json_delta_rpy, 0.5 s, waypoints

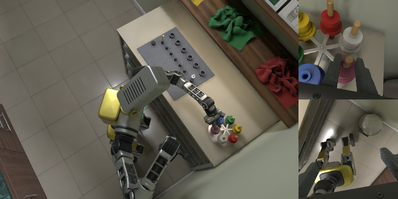R 280 -189 473, 0 0 -100, 0 -100 0, 110. L 588 88 136, 55 -46 -70, -65 -76 -1, 25. Base. Camera 218 -345 1666, -7 32 -95, 97 24 1

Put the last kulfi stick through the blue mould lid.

{"right": {"position": {"x": -0.5, "y": 0.6, "z": -0.1}}, "left": {"position": {"x": -13.2, "y": 12.2, "z": 20.0}, "rotation": {"roll": 0.0, "pitch": 0.5, "yaw": 0.5}}, "base": {"forward": -0.5, "left": 0.0, "turn_left": 0.0}}
